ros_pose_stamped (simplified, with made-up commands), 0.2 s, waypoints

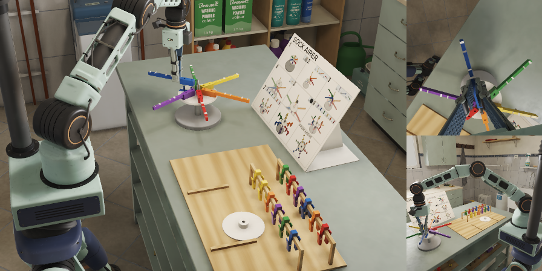R 439 489 1003, -1 0 -100, 61 79 0, 7. Base. Camera 3 -1294 1980, 24 80 -55, 96 -28 0
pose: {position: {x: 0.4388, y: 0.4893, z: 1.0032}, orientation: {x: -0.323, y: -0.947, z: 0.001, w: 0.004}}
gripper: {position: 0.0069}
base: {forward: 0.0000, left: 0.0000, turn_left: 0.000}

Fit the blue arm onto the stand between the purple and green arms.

pose: {position: {x: 0.4381, y: 0.4900, z: 0.9992}, orientation: {x: -0.323, y: -0.947, z: 0.001, w: 0.004}}
gripper: {position: 0.0002}
base: {forward: -0.0002, left: 0.0010, turn_left: 0.000}
